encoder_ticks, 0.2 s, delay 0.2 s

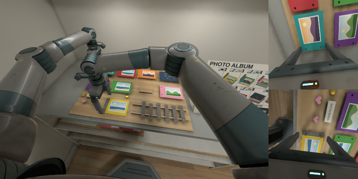R joints 93 -14 -95 87 -87 84 11, 453 235 46, 1 0 -100, 100 -1 1, 128. L joints 87 36 -85 54 86 -91 -73, 770 403 49, 0 1 -100, -100 0 0, 109. Torso joints 607. Base. Head 9 47. Camera 136 15 531, 67 10 -73, 15 -99 0
3107,1886,962,3038,1055,3003,2178,128,3040,2462,1080,2661,3024,1009,1222,109,607,0,0,2048,2146,2582

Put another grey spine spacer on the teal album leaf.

3140,2039,986,3225,1075,3018,2211,128,3058,2586,1075,3030,3058,986,1469,100,603,0,0,2048,2146,2582
